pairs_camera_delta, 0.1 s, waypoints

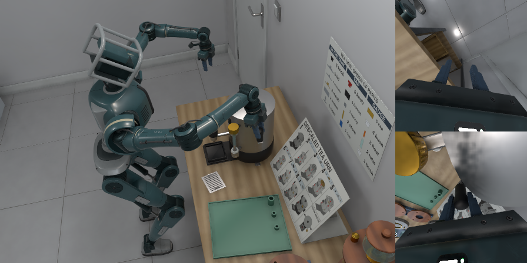R 261 4 1603, 30 74 60, 51 -66 55, 30. L 59 -371 2167, 12 69 72, 52 -66 54, 44. Base. Camera 1432, -11 -69 -71

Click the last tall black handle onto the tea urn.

R: position x=+1 y=+9 z=+9 rotation rx=+0.1 ry=-0.1 rz=+0.4 grip=-13 | L: position x=+1 y=+0 z=+0 rotation rx=+0.0 ry=-0.1 rz=+0.1 | base forward=+0 left=+0 turn_left=+0.0
